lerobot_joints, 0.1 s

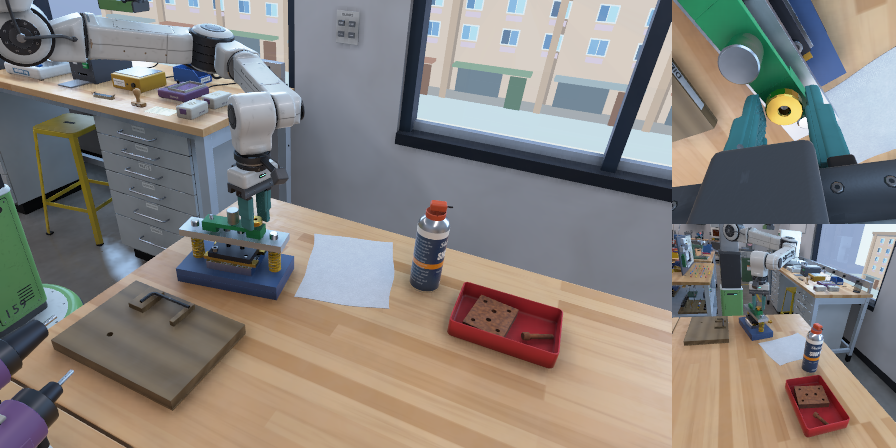R joints -54 83 98 92 -83 -82 155, 813 49 155, 0 0 -100, 24 97 0, 35. Torso joints 594. Base. Camera 1278 -690 667, -31 80 -51, 92 38 4
{"j1.pos": -53.6, "j2.pos": 83.2, "j3.pos": 98.5, "j4.pos": 91.5, "j5.pos": -83.0, "j6.pos": -82.0, "j7.pos": 155.2, "grip.pos": 38, "t1.pos": 593.7, "forward.pos": 0.0, "left.pos": 0.0, "turn_left.pos": 0.0}

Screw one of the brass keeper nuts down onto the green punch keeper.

{"j1.pos": -54.0, "j2.pos": 82.9, "j3.pos": 98.3, "j4.pos": 91.8, "j5.pos": -82.9, "j6.pos": -81.8, "j7.pos": 153.4, "grip.pos": 46, "t1.pos": 593.6, "forward.pos": -0.1, "left.pos": 0.0, "turn_left.pos": 0.0}
